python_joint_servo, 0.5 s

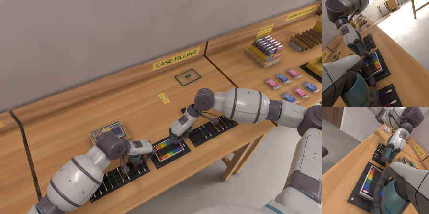R joints 126 70 -94 114 115 -60 -48, 624 -253 32, -3 -1 -100, 10 99 -1, 0, tips 24 50 133, 28 65 135, 9 54 84. L joints 106 37 -71 114 88 -67 -15, 623 -51 32, -1 -1 -100, -5 100 -1, 0, tips 24 -44 133, 27 -73 135, 9 -54 93. Torso joints 283. Base. Camera 200 160 1025, 51 -35 -79, -53 -85 3
right.servo_j([2.194, 1.218, -1.640, 1.984, 2.015, -1.055, -0.837])
right.gripper.move(0.000)
right.move_thumb(0.024, 0.050, 0.133)
right.move_index(0.028, 0.065, 0.135)
right.move_middle(0.009, 0.054, 0.084)
left.servo_j([1.853, 0.641, -1.234, 1.986, 1.537, -1.162, -0.259])
left.gripper.move(0.000)
left.move_thumb(0.024, -0.044, 0.133)
left.move_index(0.027, -0.073, 0.135)
left.move_middle(0.009, -0.054, 0.093)
torso.move(0.283)
base.move(0.000, 0.000, 0.000)

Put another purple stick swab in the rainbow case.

right.servo_j([2.186, 1.207, -1.638, 1.989, 2.006, -1.041, -0.824])
right.move_thumb(0.025, 0.052, 0.131)
right.move_index(0.028, 0.064, 0.134)
left.servo_j([1.844, 0.663, -1.229, 1.994, 1.545, -1.164, -0.274])
